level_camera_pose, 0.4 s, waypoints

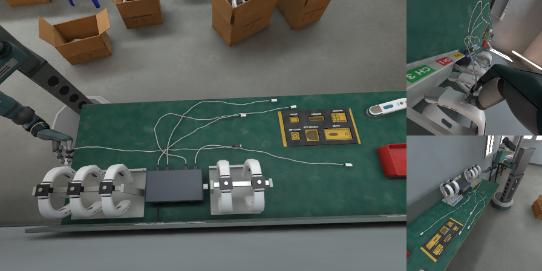R -581 809 187, 21 33 -92, 97 0 23, 0, tips 13 35 124, 16 56 126, 6 45 63. Base. Camera 989, -3 94 33, 100 3 0
R355702297521533408597500523000t500500500i500500500m500500500 B500500500

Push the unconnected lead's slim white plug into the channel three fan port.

R355702295521533408598500522000t508532485i506469483
